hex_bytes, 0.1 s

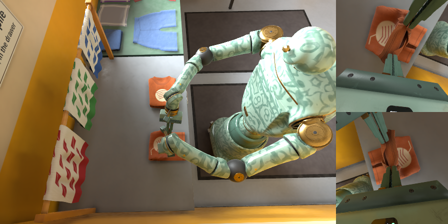R -2 970 327, -10 84 -53, -99 -5 11, 4. L -6 970 231, -7 99 13, 99 5 17, 2. Base. Camera 1896, -1 91 41, 100 1 0

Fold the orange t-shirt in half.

7E97C98147B67FD7C0FA27EF83B82185B81B823FCE800800800
